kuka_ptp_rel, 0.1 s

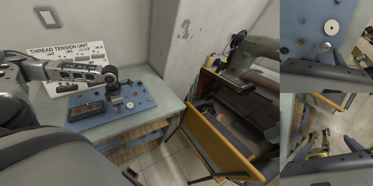R joints 131 57 -96 129 -55 97 -106, 282 -192 295, 0 0 -100, 0 -100 0, 110. L joints 73 77 -90 128 77 -79 14, 321 296 46, 0 0 -100, -62 -78 0, 47. Torso joints 436. Base. Head 30 45. Camera 111 41 462, 61 35 -71, 50 -87 0

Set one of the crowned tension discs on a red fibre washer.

L: PTP_REL {A1 -0.36, A2 -0.20, A3 -0.22, A4 -0.20, A5 -0.43, A6 0.39, A7 0.10}
